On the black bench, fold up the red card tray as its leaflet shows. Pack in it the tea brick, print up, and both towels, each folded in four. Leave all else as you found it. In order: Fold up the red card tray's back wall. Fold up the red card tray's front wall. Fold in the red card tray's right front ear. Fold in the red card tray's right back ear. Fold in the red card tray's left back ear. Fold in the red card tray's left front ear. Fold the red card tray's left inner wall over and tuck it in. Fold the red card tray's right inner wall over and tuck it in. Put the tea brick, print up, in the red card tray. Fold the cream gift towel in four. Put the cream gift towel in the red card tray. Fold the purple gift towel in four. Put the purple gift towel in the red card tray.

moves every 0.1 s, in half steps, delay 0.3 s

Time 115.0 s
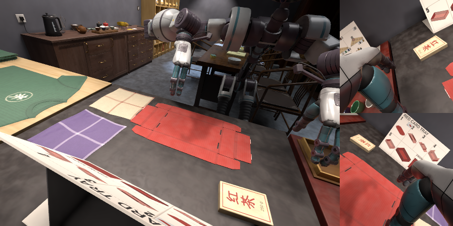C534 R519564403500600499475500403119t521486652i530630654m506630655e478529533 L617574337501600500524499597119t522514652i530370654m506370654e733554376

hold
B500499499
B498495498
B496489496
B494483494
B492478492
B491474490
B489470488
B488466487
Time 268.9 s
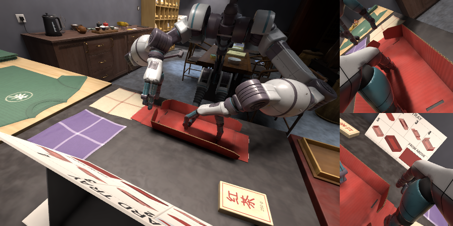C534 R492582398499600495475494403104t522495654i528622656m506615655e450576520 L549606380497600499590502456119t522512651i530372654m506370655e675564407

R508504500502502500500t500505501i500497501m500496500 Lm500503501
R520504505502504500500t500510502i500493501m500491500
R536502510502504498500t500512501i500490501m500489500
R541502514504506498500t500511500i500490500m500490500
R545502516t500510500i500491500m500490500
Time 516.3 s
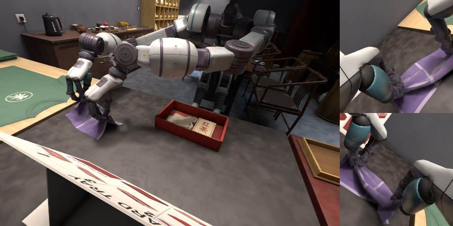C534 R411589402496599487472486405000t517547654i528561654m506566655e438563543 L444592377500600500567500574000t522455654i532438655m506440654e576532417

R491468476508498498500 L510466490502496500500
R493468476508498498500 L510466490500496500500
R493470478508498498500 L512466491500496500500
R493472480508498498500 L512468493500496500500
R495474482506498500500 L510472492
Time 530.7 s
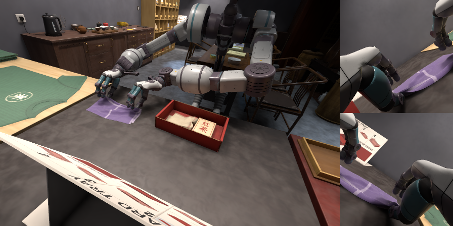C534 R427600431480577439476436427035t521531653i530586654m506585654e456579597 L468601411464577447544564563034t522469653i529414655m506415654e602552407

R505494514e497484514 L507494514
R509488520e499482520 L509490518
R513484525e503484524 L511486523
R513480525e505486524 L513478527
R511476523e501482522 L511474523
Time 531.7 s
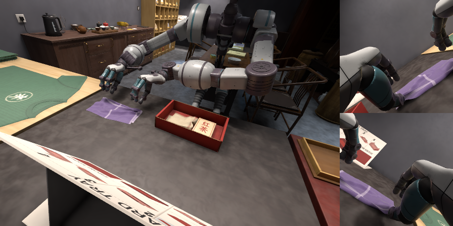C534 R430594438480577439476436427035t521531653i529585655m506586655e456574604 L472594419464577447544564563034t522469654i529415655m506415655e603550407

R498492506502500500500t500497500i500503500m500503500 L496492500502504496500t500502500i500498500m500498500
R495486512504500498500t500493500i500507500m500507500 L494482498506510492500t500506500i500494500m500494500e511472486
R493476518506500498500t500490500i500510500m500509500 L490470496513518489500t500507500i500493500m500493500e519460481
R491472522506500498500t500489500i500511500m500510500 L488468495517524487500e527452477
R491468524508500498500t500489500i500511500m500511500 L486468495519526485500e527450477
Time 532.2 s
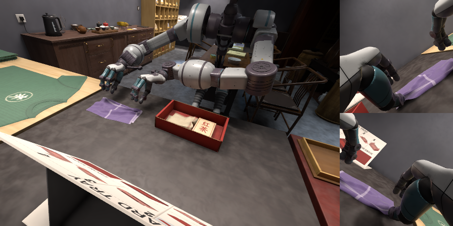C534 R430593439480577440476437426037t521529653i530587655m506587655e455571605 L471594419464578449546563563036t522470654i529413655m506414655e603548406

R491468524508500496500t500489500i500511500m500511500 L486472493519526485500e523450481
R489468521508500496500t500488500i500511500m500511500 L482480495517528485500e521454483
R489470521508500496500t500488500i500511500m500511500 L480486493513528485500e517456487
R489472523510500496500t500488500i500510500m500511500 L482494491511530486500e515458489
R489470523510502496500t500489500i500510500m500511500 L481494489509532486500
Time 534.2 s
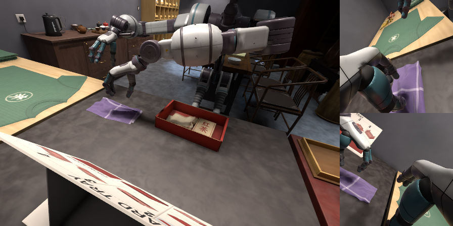C534 R419565464488594468467466412119t522486652i530629654m506630655e449540616 L451586412490599500599510492049t522476654i529407655m506407655e593514405

R485476519508504496500 L474518497496528490500
R489482515508502498500 L480518497498522492500
R492486510 L486510497498516494500
R498492506502500500500 L494506500
R500496502
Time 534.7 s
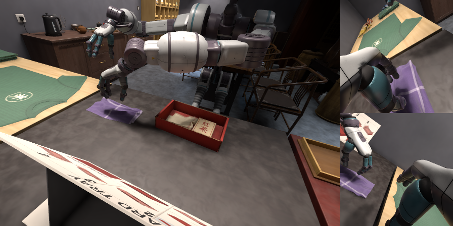C534 R415558469490596475464473411119t522486652i530629654m506630655e448539616 L445591412498600501594502466049t522476654i529407655m506407655e580527413

hold
hold
hold
L500510500
L500520500
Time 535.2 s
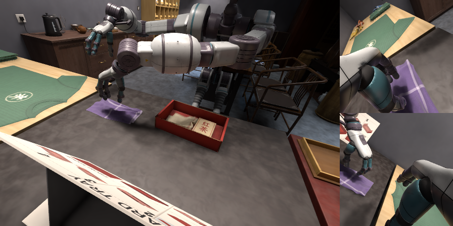C534 R414557470490597476464474410119t522486652i530629654m506630655e448539616 L444592412500600500592500462049t522476654i529407655m506407655e577527415

L500534500
L500540500
L500544500
L500538500e498514504
L500530500
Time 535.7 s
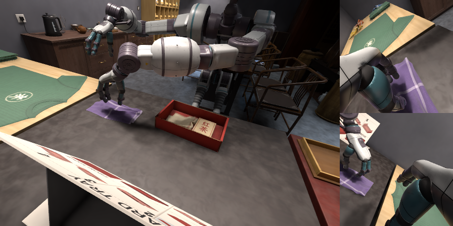C534 R414557470490597476464474410119t522486652i530629654m506630655e448539616 L444597412500600500593500462049t522476654i529407655m506407655e577531416

L500520500
L500510500
L500504500
hold
hold
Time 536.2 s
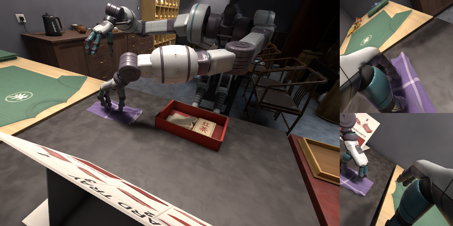C534 R414557470490597476464474410119t522486652i530629654m506630655e448539616 L444604412500600500592500462049t522476654i529407655m506407655e577534417

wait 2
L500504500
L500508500
L500510500
L500508500
L500506500
L500508500
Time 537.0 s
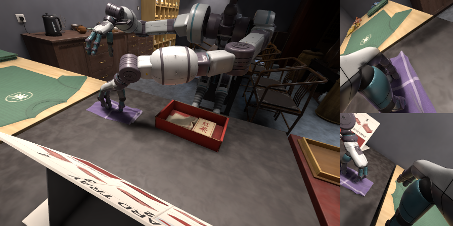C534 R414557470490597476464474410119t522486652i530629654m506630655e448539616 L444605412500600500592500462049t522476654i529407655m506407655e577535417

Lm500499500
hold
L500508500t500501499
hold
Li501500500
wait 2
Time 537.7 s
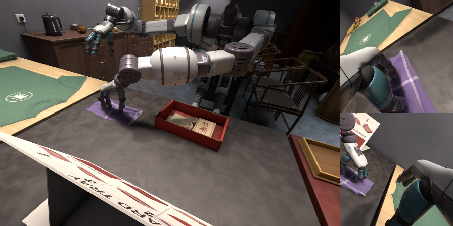C534 R414557470490597476464474410119t522486652i530629654m506630655e448539616 L444606412500600500593500462049t521477653i529407655m506407654e576535417

L500508500t500498500i500503500m500503500
Lt500496501i500505500m500505500
hold
Lt500496500i500505500m500504500
Lt500495500i500505500m500504500
Lt500495500i500505500m500504500
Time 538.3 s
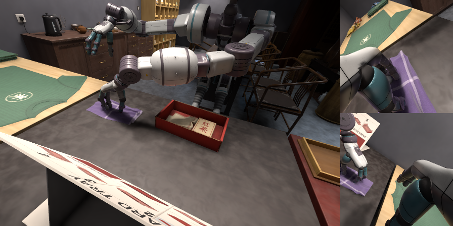C534 R415557470490597476464474410119t522486652i530629654m506630655e448539616 L444606412500600500593500462044t521476653i530411655m506411654e576536417

Lt500495500i500505500m500504500
Lt500494500i500505500m500504500
Lt500494500i500505500m500504500
Lt500494500i500506500m500504500
Lt500494500i500506500m500504501
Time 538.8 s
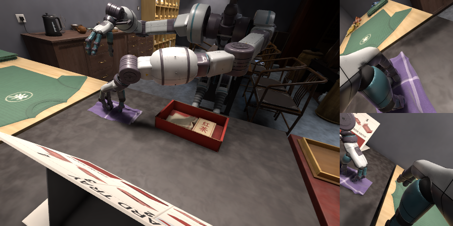C534 R415557470490597476464474410119t522486652i530629654m506630655e448539616 L444606412500600500593500462034t521472654i530418655m506417654e576535417

Lt500493500i500506500m500504501
L500508500t500493500i500506500m500505500
Lt501493500i500506500m500506500
Lt501493500i500507500m500506500
Lt501492499i500507499m500505499
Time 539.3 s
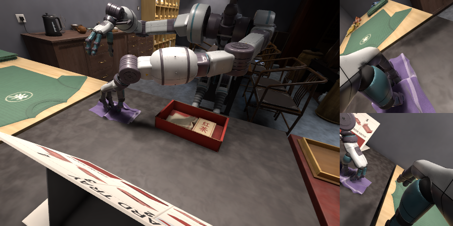C534 R415557470490597476464474410119t522486652i530629654m506630655e448539616 L444606412500600500593500462019t521465654i530426655m506424655e576535417

Lt500492499i500508499m500506499
Lt500497499i500507499m500505500
Lm500504500
Li500504499m500505500
Lm500505500
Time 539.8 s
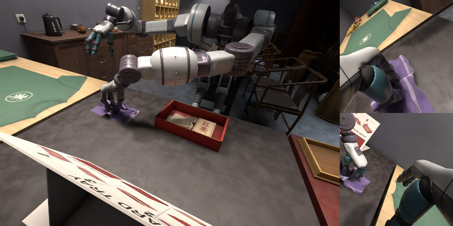C534 R415557470490597476464474410119t522486652i530629654m506630655e448539616 L444606412501600500593499462003t521457654i530436655m506433654e576535417

hold
Lt501494498i500502499m500500499
Lt502485496i499508497m500502498
Lt503478493i499512495m500504497
L500508500t503477493i499514495m500505498
Lt503478493
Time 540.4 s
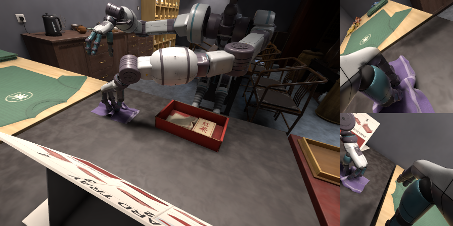C534 R414557470490597476464474410119t522486652i530629654m506630655e448539616 L444606412500600500593500462000t521458653i530439654m506437654e576535417

hold
Lt503477492i498514494m501505498
Li498514494
hold
hold
hold
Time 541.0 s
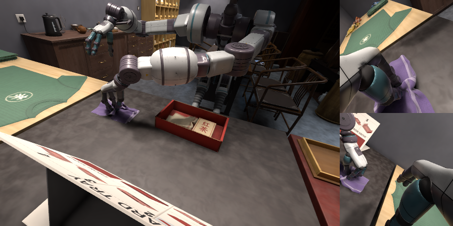C534 R415557470490597476464474410119t522486652i530629654m506630655e448539616 L444606412500600500593500462000t521456653i530439654m506439653e576536417

hold
hold
hold
hold
L500506500
L500508500
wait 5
L500502500
L500496500
L498488500
L498478500
L500470500
L500466500500500502500
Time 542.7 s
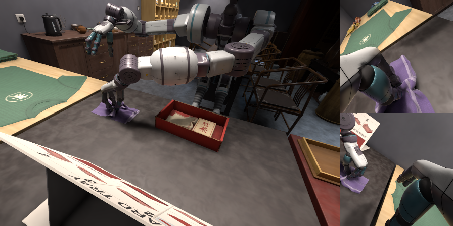C534 R414557470490597476464474410119t522486652i530629654m506630655e448539616 L444604412500600500593500462000t521456653i530439654m507440653e577535417

L500464500
L500460500e502474494
L500454500e502468494
L500450500
L502452500
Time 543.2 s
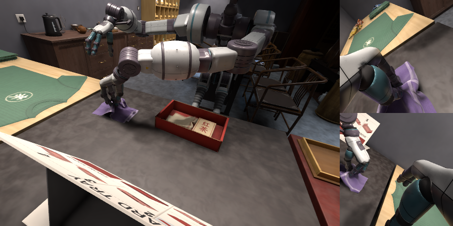C534 R414557470490597476464474410119t522486652i530629654m506630655e448539616 L444597412499600500592501462000t521456653i530439654m507440653e578531415

L500450500
L500450500
L502454502
L510454498e512470491
L518456497500502500500e517468487
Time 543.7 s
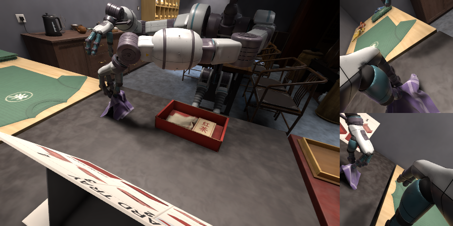C534 R414557470490597476464474410119t522486652i530629654m506630655e448539616 L444584412499600500593501462000t521456653i530439654m507440653e578524414

L528460495
L530468495
L528476497502502498500
L520482499
L510490498
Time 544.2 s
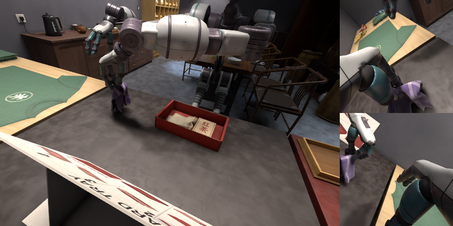C534 R414557470490597476464474410119t522486652i530629654m506630655e448539616 L449574411499600500592501461000t521456653i530439654m507440653e584517411

L502496500500500500500
L500500500
hold
hold
hold
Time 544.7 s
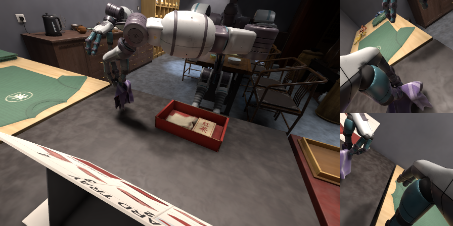C534 R414557470490597476464474410119t522486652i530629654m506630655e448539616 L451571411500600500592500460000t521456653i530439654m507440653e586516409

hold
hold
hold
hold
hold
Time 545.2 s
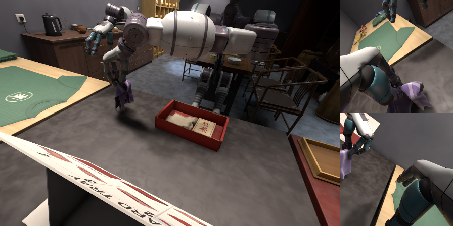C534 R414557470490597476464474410119t522486652i530629654m506630655e448539616 L452571411500600500592500461000t521456653i530439654m507440653e586516409

hold
hold
hold
hold
hold
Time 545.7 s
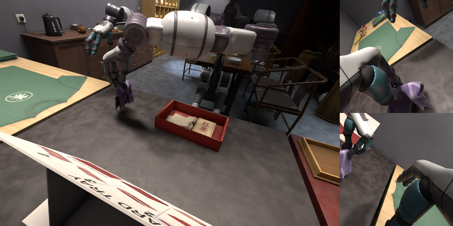C534 R414557470490597476464474410119t522486652i530629654m506630655e448539616 L452571411500600500592500461000t521456653i530439654m507440653e586516409

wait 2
L510506500500502500500
L520512501500504502500
L532518502500504502500
L540520502502504502500
L546522504502506502500e547514476
L546522502502508502500e547514478
L544520502502508502500e547514480
L544518500504506502500e545518482
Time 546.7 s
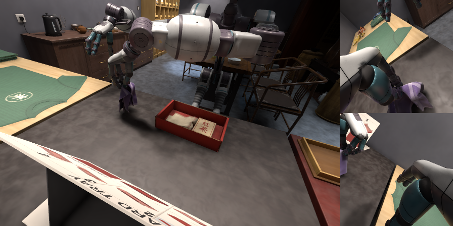C534 R414557470490597476464474410119t522486652i530629654m506630655e448539616 L458575411498600500591502458000t521456653i530439654m507440653e595520405

L546520502504506502500
L548520500504506504500
L548520502502506504500
L548518500502506504500
L546516498504506502500e547516488
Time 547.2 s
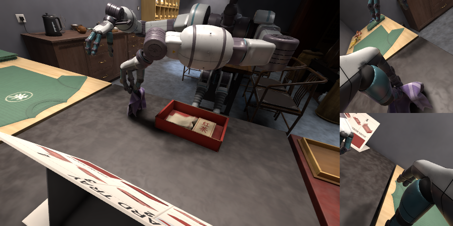C534 R414557470490597476464474410119t522486652i530629654m506630655e448539616 L469580412496600502588505453000t521456653i530439654m507440653e607524400

L546516494504506502500
L546512492504506502500
L547512490504504502500
L549510486504504504500
L549508486504504504500e550512492
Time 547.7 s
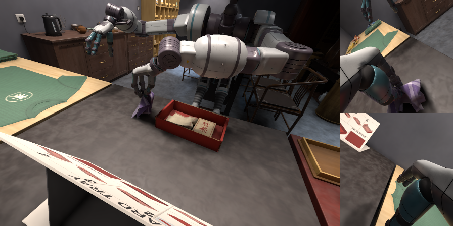C534 R414557470490597476464474410119t522486652i530629654m506630655e448539616 L482584412492600504585509448000t520456653i530439654m507440653e619529397

L549506486502504504500
L547504486502502502500
L547504486504502504500
L549502484506502504500
L549500480504502504500
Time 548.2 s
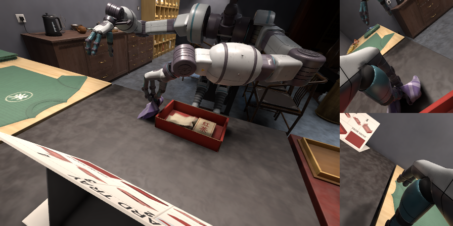C534 R414557470490597476464474410119t522486652i530629654m506630655e448539616 L493586409489599506583513446000t520456653i530439654m507440653e632533395

L547498478504500504500e550506498
L545498480504500506500
L545498478506500506500
L541502480506500508500
L539504480508500508500
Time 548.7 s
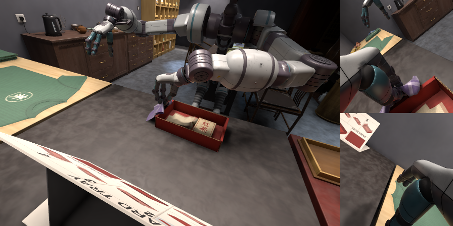C534 R414557470490597476464474410119t522486652i530629654m506630655e448539616 L505586404485598510582518446000t520456653i530439654m507440653e645536395

L537508482508498508500
L535510482508498510500e546526510
L533514482508500510500e540524510
L533512482508500510500
L531514483508498510500
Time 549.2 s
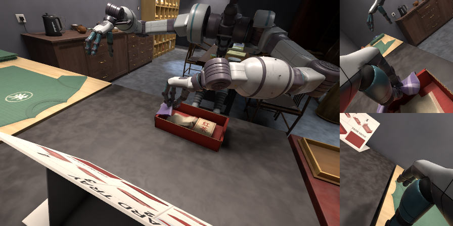C534 R414557470490597476464474410119t522486652i530629654m506630655e448539616 L515587400477596515581527448000t520456653i530439654m507440653e657543397

L531516483508498510500
L531514483508498510500
L531514485508498510500
L529514485506498510500
L527514485506498510500
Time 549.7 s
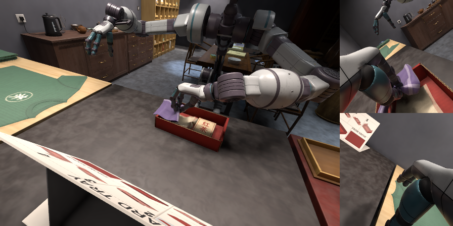C534 R414557470490597476464474410119t522486652i530629654m506630655e448539616 L522590396468593520578538450000t520456653i530439654m507440653e666551400

L527516485506498508500e527520513
L527516485508498508500e527520513
L525514487506498508500e523520513
L523514489506498508500e517522513
L516512493504498506500
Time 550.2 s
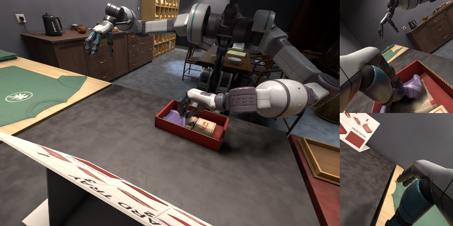C534 R414557470490597476464474410119t522486652i530629654m506630655e448539616 L529593392460588524575547454000t520456653i530439654m507440653e673557404

L512508495504500506500
hold
L502502498
hold
hold
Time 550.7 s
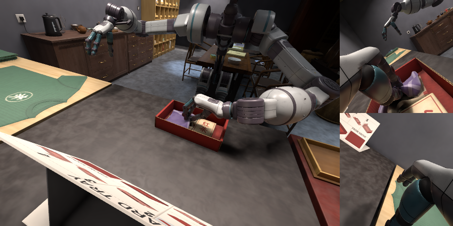C534 R414557470490597476464474410119t522486652i530629654m506630655e448539616 L533596390454585527573553457000t520456653i530439654m507440653e677561406

hold
Lt503481493i499511495m500502498
L500498500t502494498i499494501m499490501
Lt501510500i499481501m499478502
Lt501516500i499476501m500481500
Lt500518501i500479500m500483500
Lt500509500i500490499
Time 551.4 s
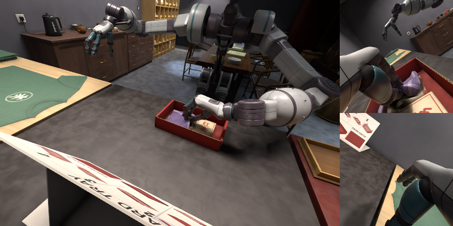C534 R414557470490597476464474410119t522486652i530629654m506630655e448539616 L533596390454585527573553457000t521454652i530435655m506434653e677561406

hold
hold
hold
hold
hold
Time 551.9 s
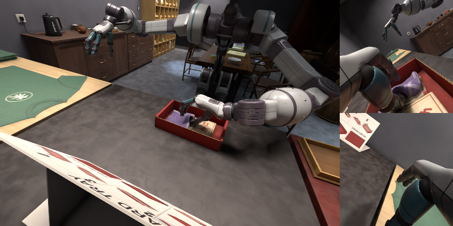C534 R414557470490597476464474410119t522486652i530629654m506630655e448539616 L533596390454585527573553457038t521471653i530413654m506413654e677561406

L500498500
L500496500
hold
L502496500
L502494498
L504494498
L504494498
L508496496
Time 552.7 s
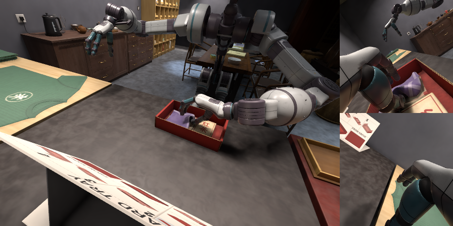C534 R414557470490597476464474410119t522486652i530629654m506630655e448539616 L534595390454585527573553457038t521471653i530413654m506413654e677561406

L512492493
L516490491
L523486489
L527482487
L527474485e522478499
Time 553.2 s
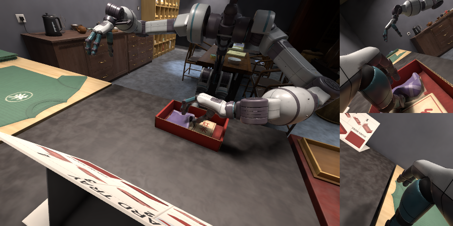C534 R414557470490597476464474410119t522486652i530629654m506630655e448539616 L536593389454585527573553457038t521471653i530413654m506413654e679560406

L525462487
L525450489
L522446491
L518440491
L514450493e510474494
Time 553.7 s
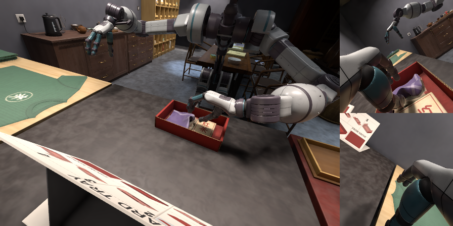C534 R414557470490597476464474410119t522486652i530629654m506630655e448539616 L542586386454585527573553457038t521471653i530413654m506413654e684555406

hold
L502494498
hold
hold
L494502504496498494500
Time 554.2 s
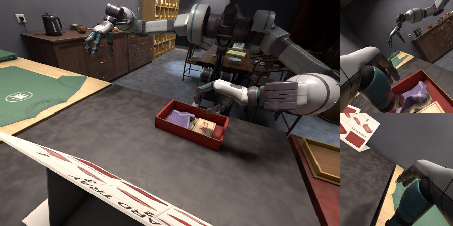C534 R414557470490597476464474410119t522486652i530629654m506630655e448539616 L546576384454585527573553457038t521471653i530413654m506413654e686551406

L490504506493498486500
L484506509487498479500
L481512511485496473500
L479516511483496471500
L482518509483496469500e471446479
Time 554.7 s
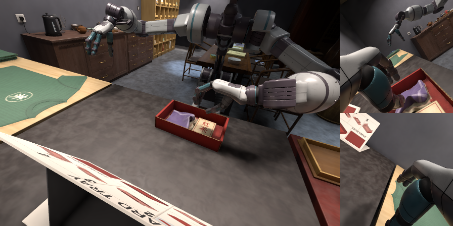C534 R414557470490597476464474410119t522486652i530629654m506630655e448539616 L544577385459588524576547456038t521471653i530413654m506413654e684547404

L484522509483496471500e471448481
L486524509483496471500
L488530509483496471500
L488534507483498471500
L488540505485498471500
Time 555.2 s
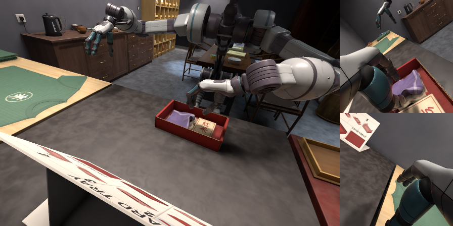C534 R414557470490597476464474410119t522486652i530629654m506630655e448539616 L541582387482598510586521454038t521471653i530413654m506413654e677536399

L490544504485498473500
L494540502489498479500e464480490
L496534502493498488500
L500530500494498494500
L500528502496500496500
